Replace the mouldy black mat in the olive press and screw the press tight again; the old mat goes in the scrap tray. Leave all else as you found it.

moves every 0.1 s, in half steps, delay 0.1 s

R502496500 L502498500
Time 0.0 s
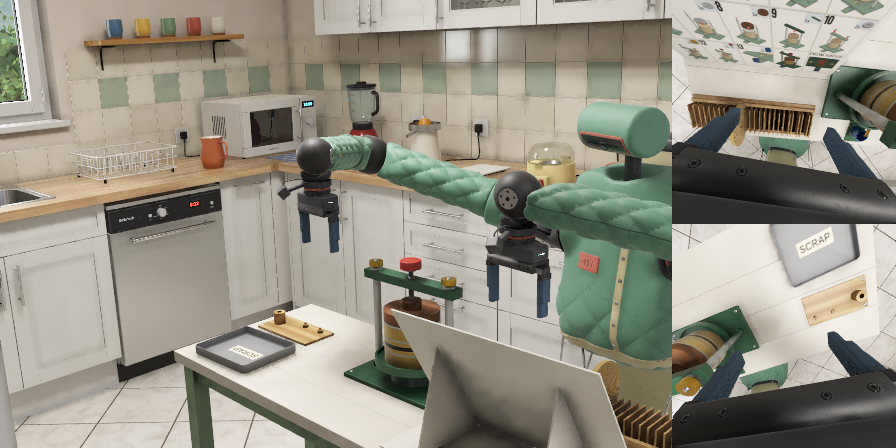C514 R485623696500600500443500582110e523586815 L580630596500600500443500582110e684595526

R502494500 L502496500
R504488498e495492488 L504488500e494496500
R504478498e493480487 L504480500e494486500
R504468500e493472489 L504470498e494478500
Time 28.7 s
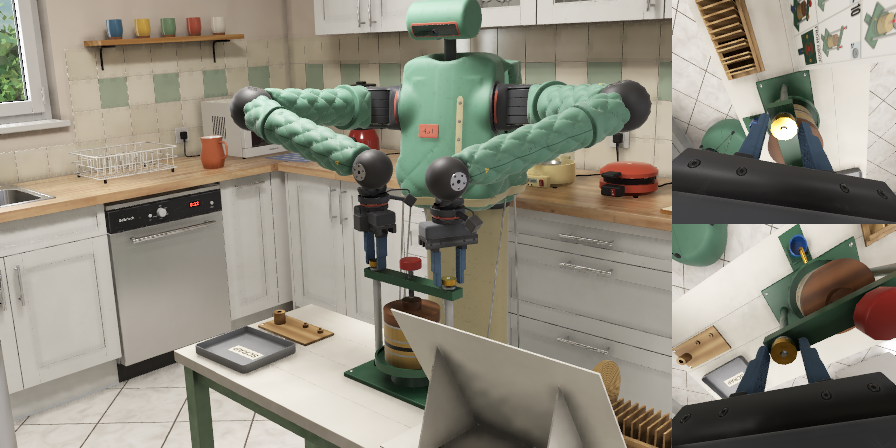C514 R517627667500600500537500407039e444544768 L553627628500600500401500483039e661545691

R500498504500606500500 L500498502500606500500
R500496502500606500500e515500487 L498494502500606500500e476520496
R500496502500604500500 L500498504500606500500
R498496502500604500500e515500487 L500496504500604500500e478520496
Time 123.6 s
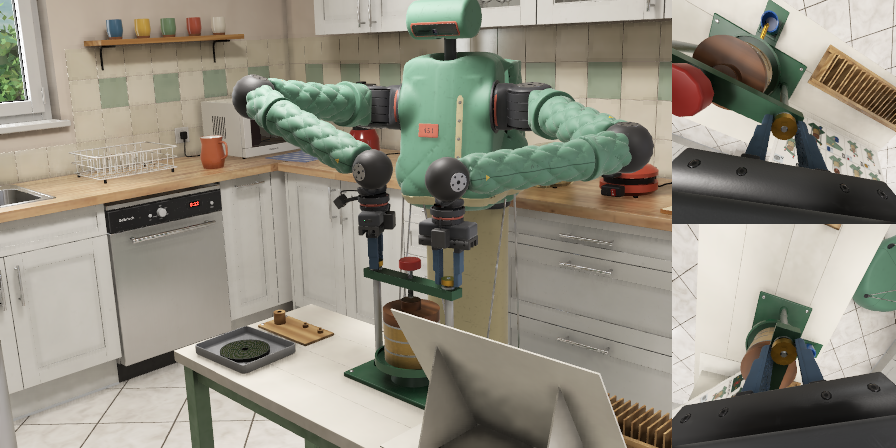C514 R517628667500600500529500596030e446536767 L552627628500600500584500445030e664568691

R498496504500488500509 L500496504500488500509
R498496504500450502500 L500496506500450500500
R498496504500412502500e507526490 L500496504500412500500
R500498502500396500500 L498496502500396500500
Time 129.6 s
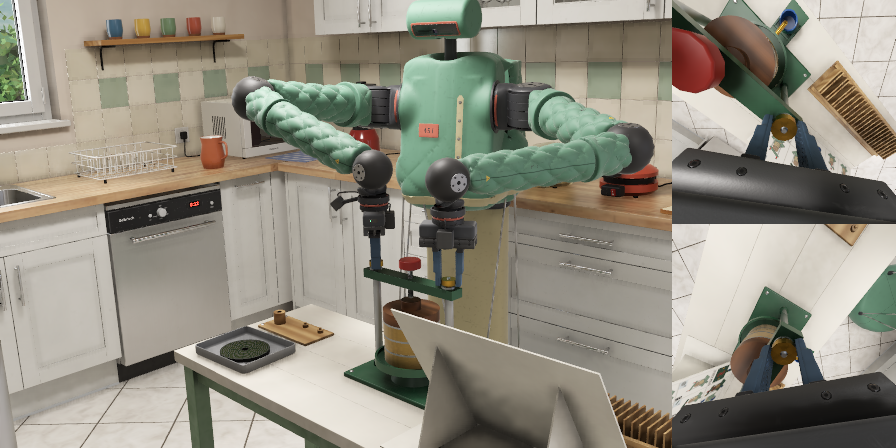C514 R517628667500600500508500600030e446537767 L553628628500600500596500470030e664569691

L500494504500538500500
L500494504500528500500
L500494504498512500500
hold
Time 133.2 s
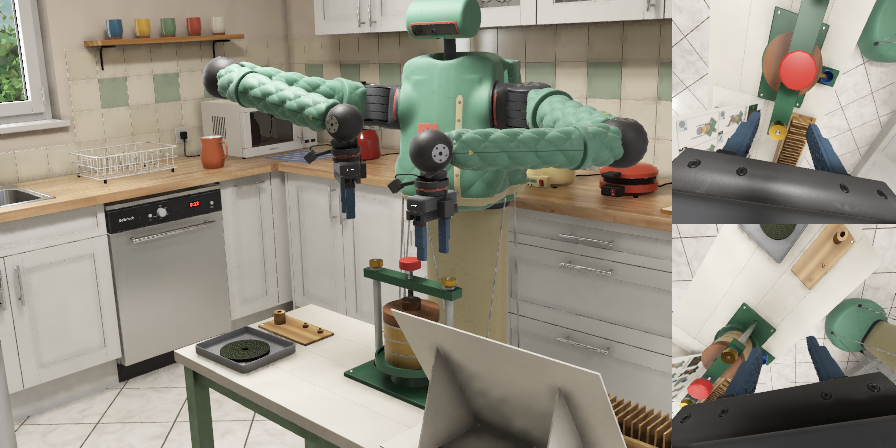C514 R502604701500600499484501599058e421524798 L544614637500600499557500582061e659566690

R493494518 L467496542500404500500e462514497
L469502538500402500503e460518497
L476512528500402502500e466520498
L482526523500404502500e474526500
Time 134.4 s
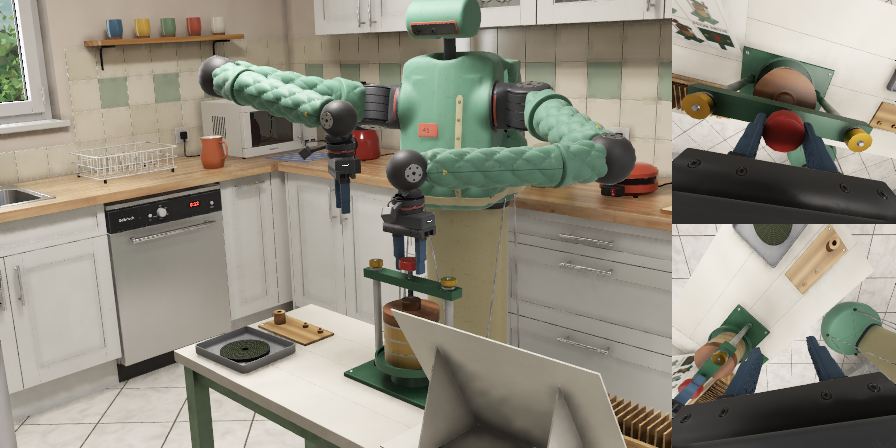C514 R500603704500600499482501598058e420524800 L535626647500600500432501573046e654575691

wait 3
R504498500 L502498500
R506498500 L504500500
hold
hold
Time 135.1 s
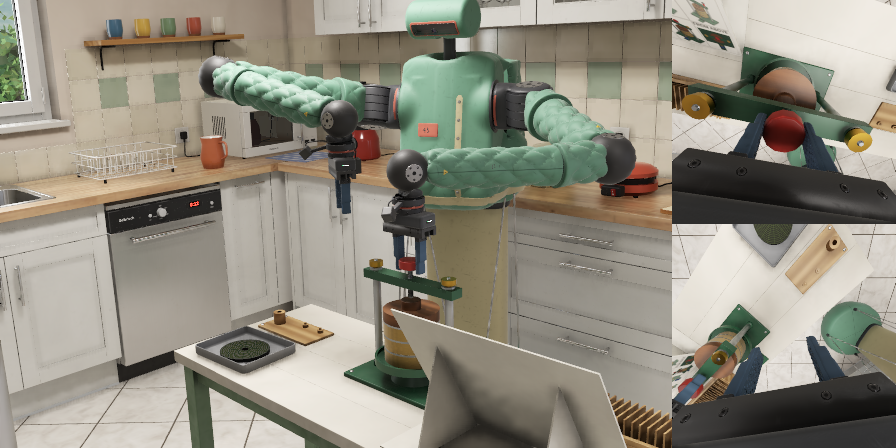C514 R501603704500600499482501598058e420524800 L535626647500600499432501573046e655575691

L502500500500540500500
L502500500500580500500e486498499
L504500500500596500500
L504500500500596498500
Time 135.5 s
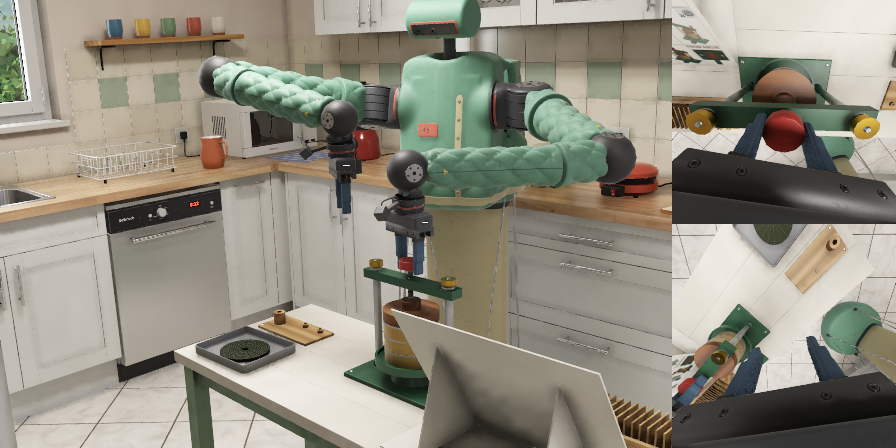C514 R501603704500600499482501598058e420524799 L535626647500600499456501590046e655574691

L504500500500594498500e486498499
L504500500500596500500
L504500500500594500500e482496497
Re507504488 L504500500500598498500
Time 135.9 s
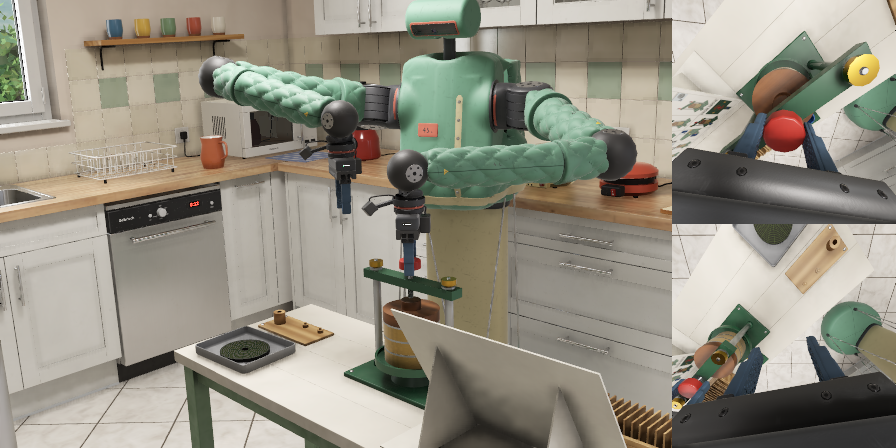C514 R501603704500600499482501598058e420524799 L535626647500600499526501597046e655573690

L504500500500598498500
L504500500500598498500
L504500500500596498500
L504500500500596498500e484498499
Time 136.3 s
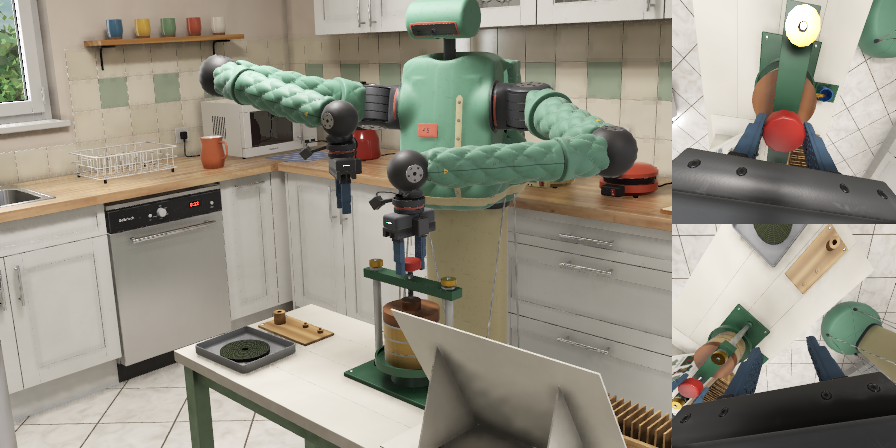C514 R501604704500600499482501598058e421523799 L535626647500600499589501546046e655571690

L504500500500596498500
L504500500500592498500
L504500500500580498500
L504500500500564498500e482498499
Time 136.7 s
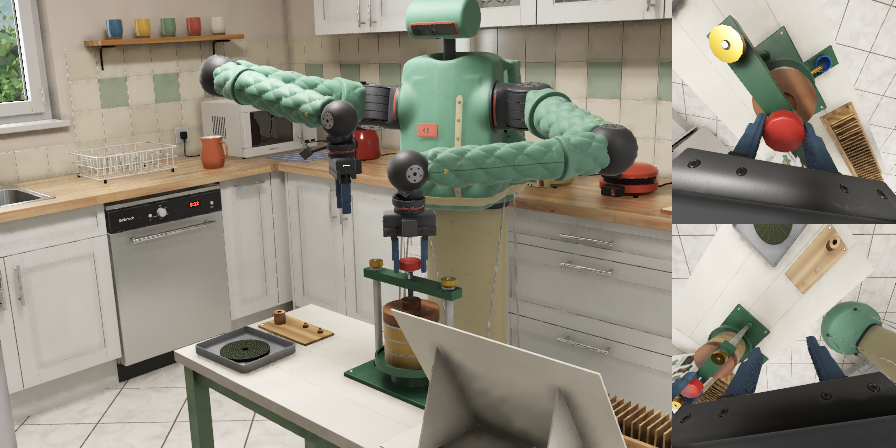C514 R501603704500600499482501598058e421523799 L535626647499600500599501486046e655570690

L504500500498556498500
L504500500498552498500
L504500500500532498500
L504500500500512498500
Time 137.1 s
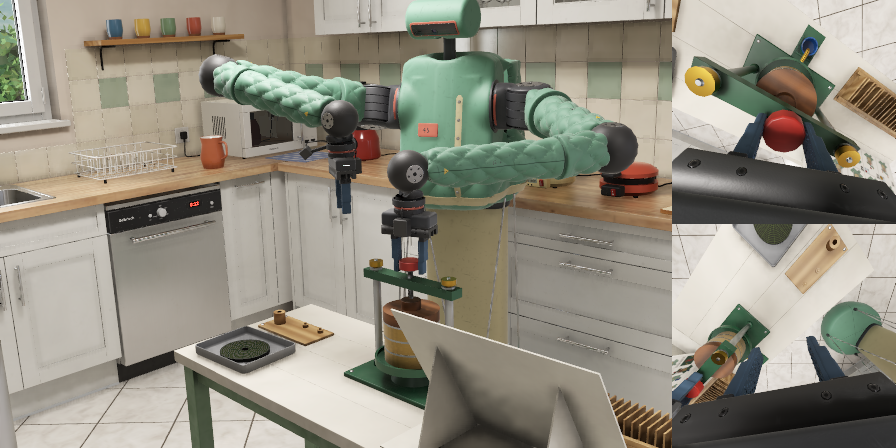C514 R501603704500600499482501598058e421523799 L535626647499600500584501446046e655569690

hold
hold
L506500502498512498500
L506500502498518498500
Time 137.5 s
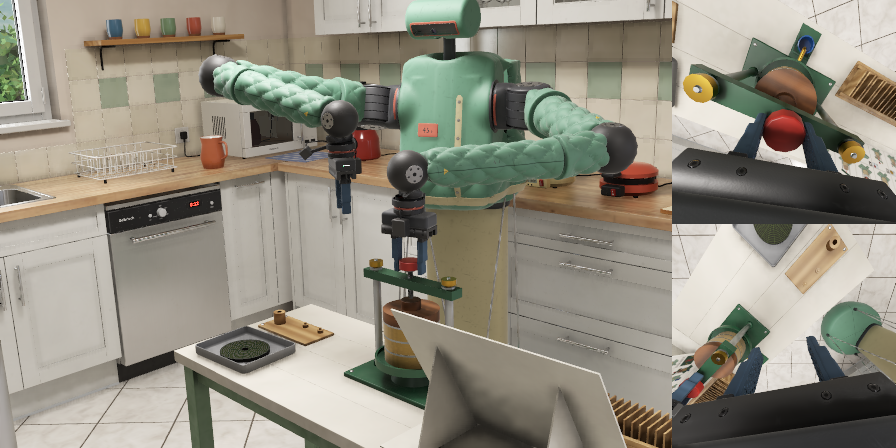C514 R501603704500600499482501598058e421523799 L535626647500600500581500442046e655569690

hold
L504500500500506500500
hold
hold
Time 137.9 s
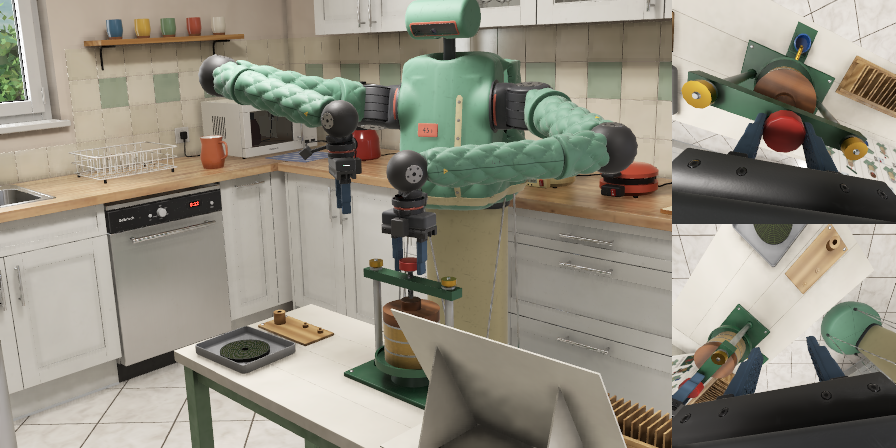C514 R501603704500600499482501598058e421523799 L535626647500600500578500437046e655569690

L502498502500500500500
hold
hold
hold
L502496502
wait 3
L504498502500500500522
L504498500
L504496500500498500500
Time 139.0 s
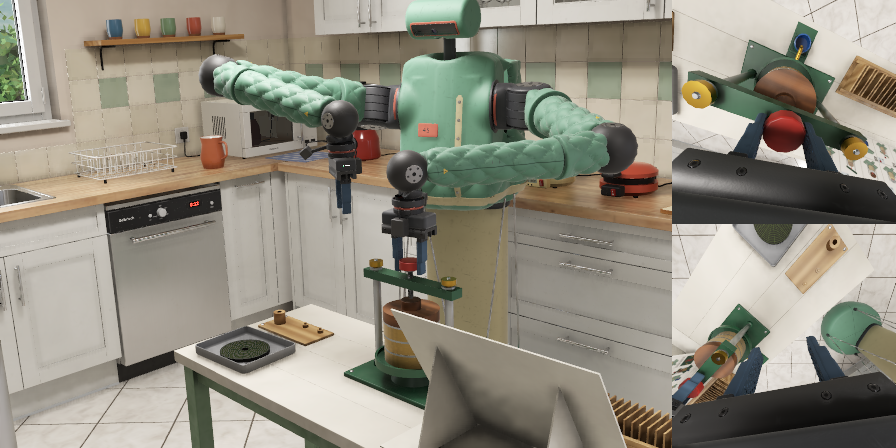C514 R501603704500600499482501598058e421523800 L535626647500600500578500437046e655569690

L504490500500496500500
L502470502
L502446502500498500500
L510420501500498500500
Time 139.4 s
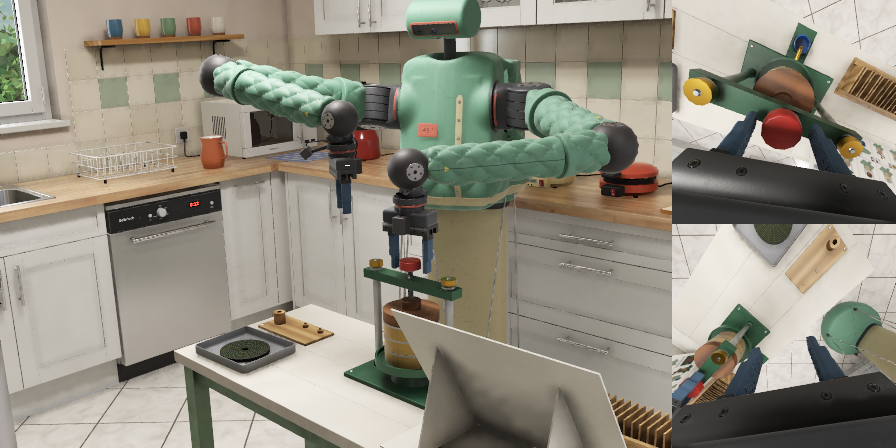C514 R501603704500600499482501598058e421523800 L535624647500600500579500439068e655568690

L522408496500494500508e498464498
L547418483500488500500e520468501
L568440475500484500504e536482505
L564462477500486500500e530490504
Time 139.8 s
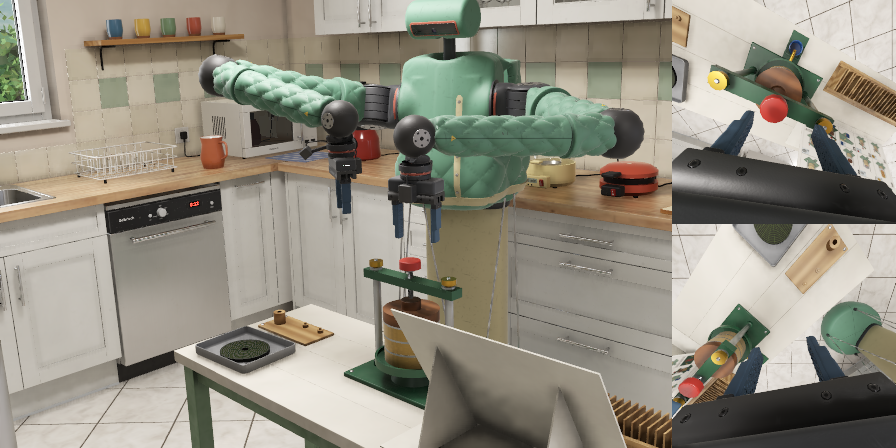C514 R501603704500600499482501598058e421523799 L541606645500600500582500443076e660560690

L545476483500490500500
L523488494
hold
L498496504
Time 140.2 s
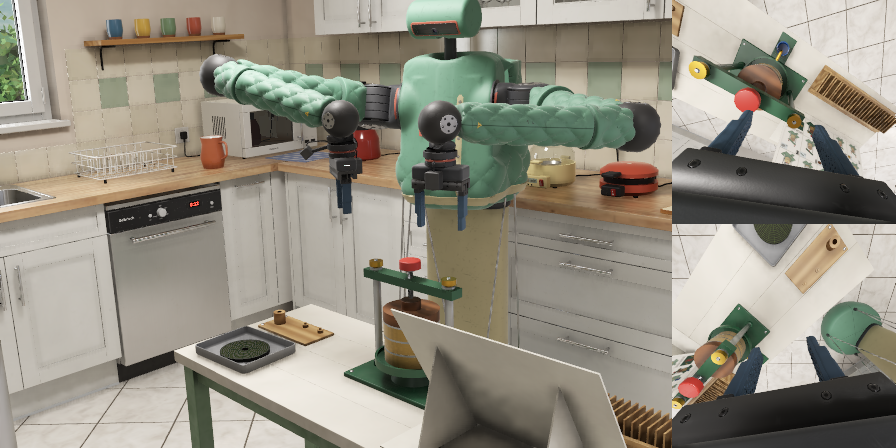C514 R501603704500600499482501598058e421523800 L551601641500600500586500450079e667557691

hold
hold
hold
L500498502500498500500
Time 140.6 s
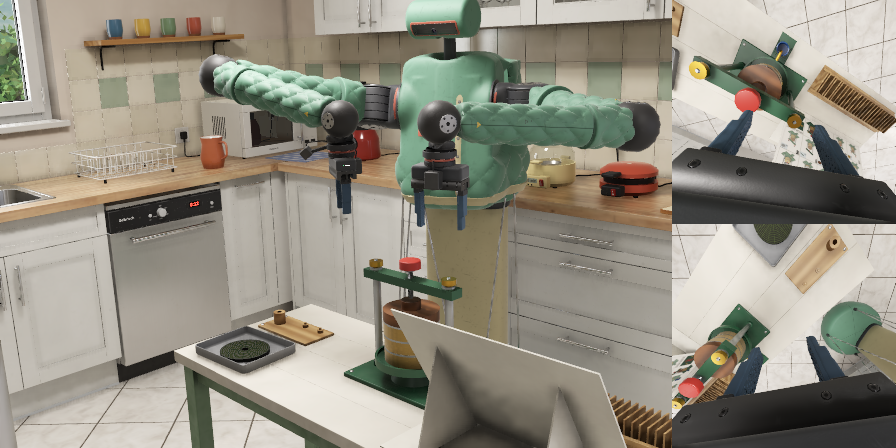C514 R501603704500600499482501598058e421523799 L551601641500600500586500450079e667557691

L500498502
hold
hold
L500496504
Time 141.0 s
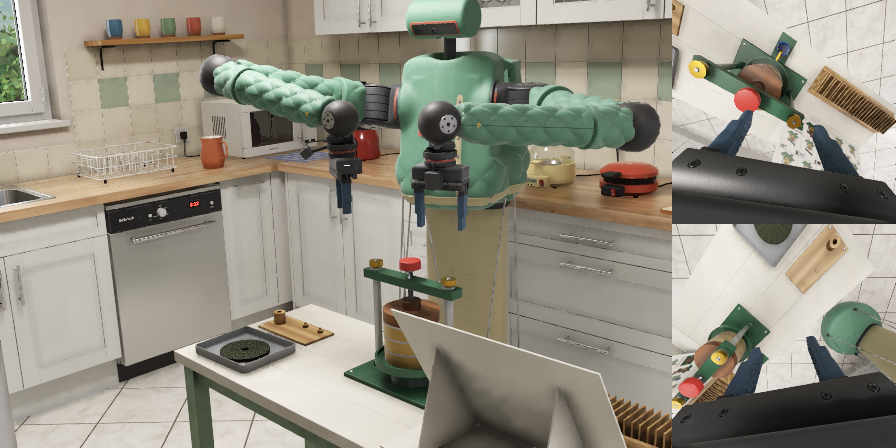C514 R501603704500600499482501598058e421523799 L551601641500600500587500450079e667557691

hold
hold
hold
hold
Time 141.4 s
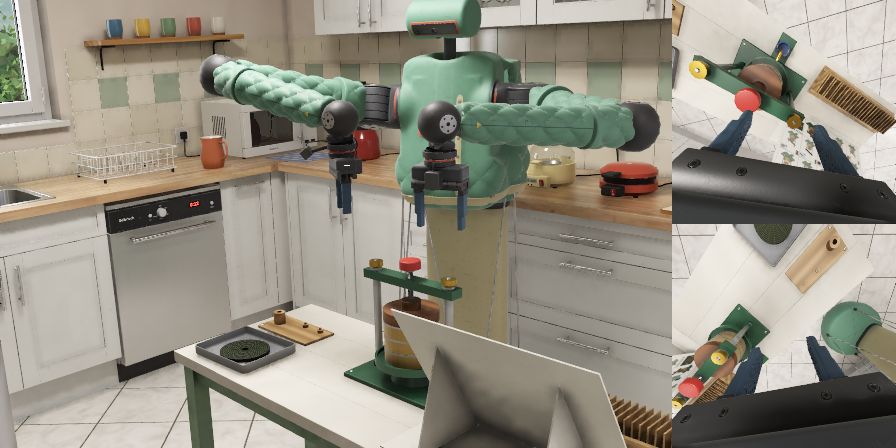C514 R501603704500600499482501598058e421523799 L551601641500600500587500450079e667557691

hold
hold
hold
hold
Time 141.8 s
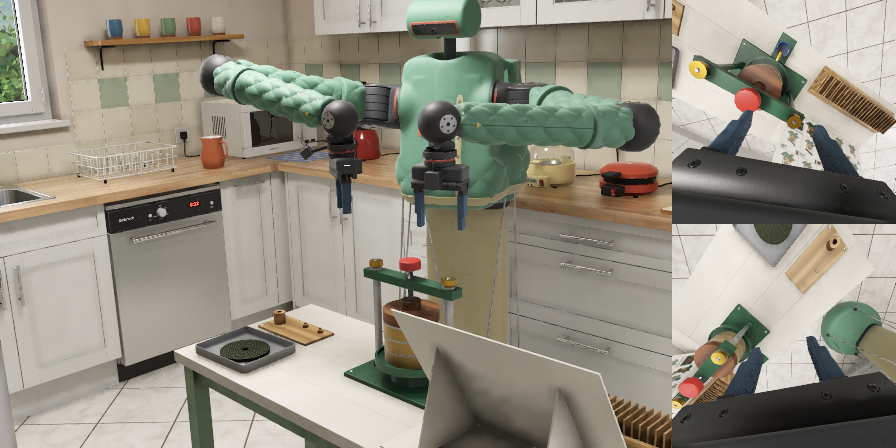C514 R501603704500600499482501598058e421523799 L551601641500600500587500450079e667557691

done
